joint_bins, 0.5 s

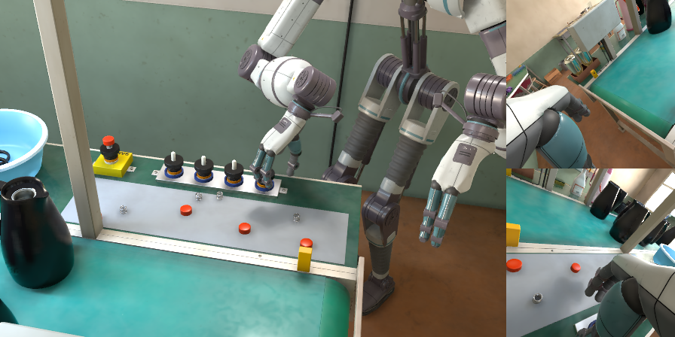R joints 44 18 -60 119 -2 -101 67, 531 65 84, 0 1 -100, 99 -12 0, 57, tips 21 19 153, 34 96 155, 9 97 154. L joints 14 39 27 128 34 -96 21, 516 522 251, 0 0 -100, -94 -34 0, 119, tips 21 14 152, 30 -130 154, 6 -130 154. Torso joints 513. Base. Camera 1369 933 992, -53 -61 -59, -77 64 3

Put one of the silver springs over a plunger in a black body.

132 100 115 95 117 136 133 55 128 138 128 128 119 128 128 117 128 128 128 128 128 128 128 128 255 128 128 128 128 128 128 128 128 128 128 128 128 128
